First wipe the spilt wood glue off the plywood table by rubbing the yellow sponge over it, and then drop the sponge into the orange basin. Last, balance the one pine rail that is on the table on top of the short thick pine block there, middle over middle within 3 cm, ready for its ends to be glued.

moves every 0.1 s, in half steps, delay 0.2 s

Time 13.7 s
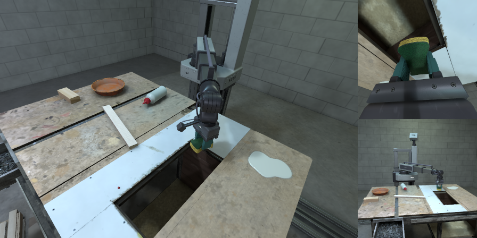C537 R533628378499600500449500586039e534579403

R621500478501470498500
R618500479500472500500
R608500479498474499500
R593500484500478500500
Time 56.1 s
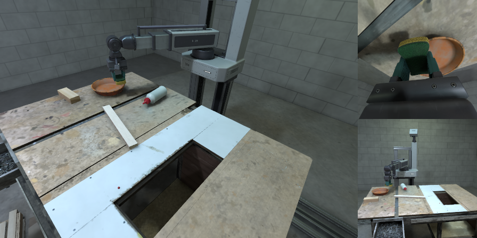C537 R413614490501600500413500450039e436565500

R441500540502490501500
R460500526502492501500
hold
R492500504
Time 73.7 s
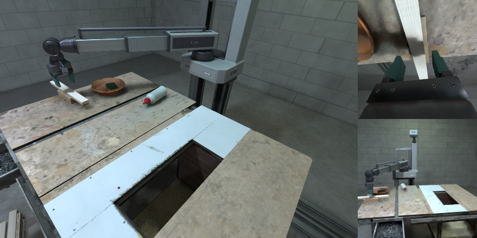C537 R351614470500600500439500421063e374565479

R500436500e500450500
R500436500e500450500
R500438500e500450500
R500444500e500450500
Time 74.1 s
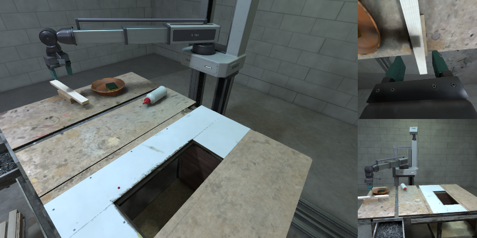C537 R351603470500600500439500421063e374555479

R500458500e500458500
R500476500
hold
hold
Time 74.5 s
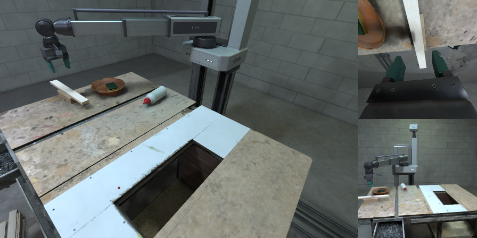C537 R351596470500600500439500421063e374547479

hold
hold
hold
hold
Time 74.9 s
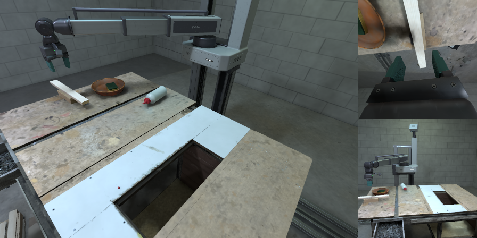C537 R351596470500600500439500421063e374547479

hold
hold
hold
hold
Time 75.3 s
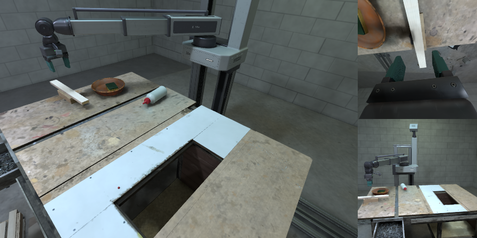C537 R351596470500600500439500421063e374547479

hold
hold
hold
hold
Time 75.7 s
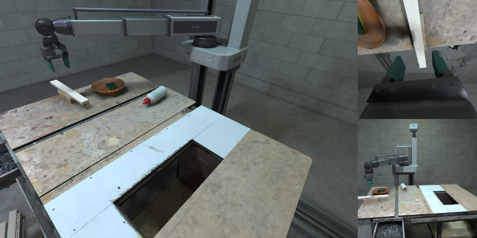C537 R351596470500600500439500421063e374547479

hold
hold
hold
hold
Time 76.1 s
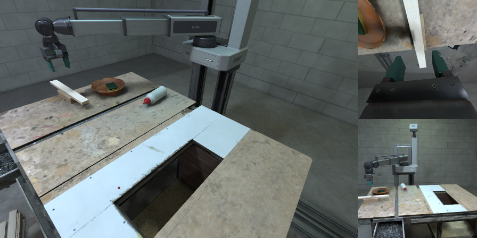C537 R351596470500600500439500421063e374547479

done
